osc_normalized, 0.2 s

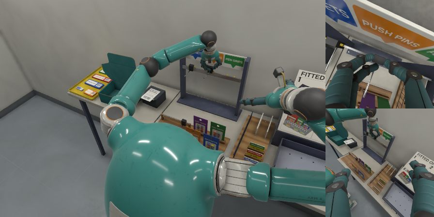R 270 -240 507, 72 44 -54, 64 -73 24, 126, tips 0 -75 146, 12 74 147, -12 74 147. L 658 83 296, 43 6 -90, 32 -94 9, 14, tips 0 17 144, 12 -20 147, -12 -9 145. Base. Camera -371 -276 983, 61 42 -67, 51 -86 -7

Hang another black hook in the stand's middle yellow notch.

[0.000, 0.000, 0.000, 0.000, 0.000, 0.000, -1.00, 0.000, 0.000, 0.000, 0.000, 0.000, 0.000, 0.000, 0.000, 0.000, -0.002, 0.002, -0.031, 0.000, 0.000, 0.000, 0.99, 0.000, 0.000, 0.000, 0.000, 0.008, -0.002, 0.000, 0.000, 0.000, 0.000, 0.000, 0.000]
